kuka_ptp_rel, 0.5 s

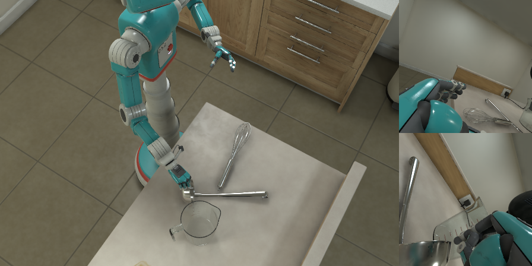R joints 13 20 25 93 23 -52 -16, 392 -353 1013, 36 -18 -92, 91 -17 39, 0, tips 14 29 53, 11 32 82, 4 29 49, -6 26 44, -14 26 40. L joints -29 46 -12 131 40 4 70, 260 87 1076, 31 -94 -12, -95 -29 -13, 63, tips 10 8 81, 14 -69 82, 3 -70 83, -8 -70 80, -19 -69 68. Torso joints 502. Camera 718 -771 2390, -26 39 -88, 85 53 -1

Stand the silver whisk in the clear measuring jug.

R: PTP_REL {A1 7.14, A2 -3.08, A3 -10.13, A4 1.02, A5 0.57, A6 -8.09, A7 1.07}
